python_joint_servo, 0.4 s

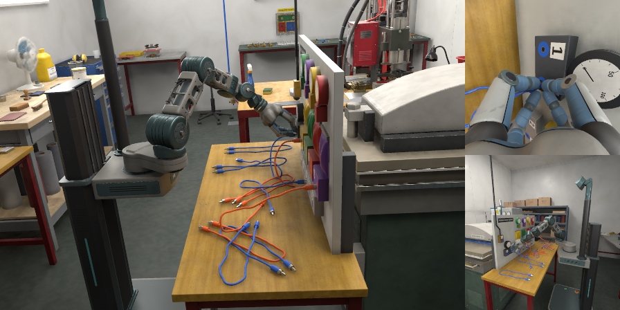R joints 36 -98 42 85 41 18 78, 636 273 949, 73 4 -68, 52 -68 52, 14, tips 0 -19 155, 11 0 155, 0 14 156, -17 0 155. Torso joints 581. Base. Camera 522 -1462 1522, -8 93 -36, 100 6 -7
arm.servo_j([0.631, -1.704, 0.737, 1.490, 0.713, 0.311, 1.364])
arm.gripper.move(0.014)
arm.move_thumb(0.000, -0.019, 0.155)
arm.move_index(0.011, 0.000, 0.155)
arm.move_middle(0.000, 0.014, 0.156)
arm.move_ring(-0.017, 0.000, 0.155)
torso.move(0.581)
base.move(0.000, 0.000, 0.000)

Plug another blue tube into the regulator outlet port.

arm.servo_j([0.626, -1.753, 0.778, 1.511, 0.797, 0.247, 1.438])
arm.gripper.move(0.037)
arm.move_thumb(0.000, -0.028, 0.158)
arm.move_index(0.026, 0.000, 0.157)
arm.move_middle(0.000, 0.028, 0.158)
arm.move_ring(-0.028, 0.000, 0.158)
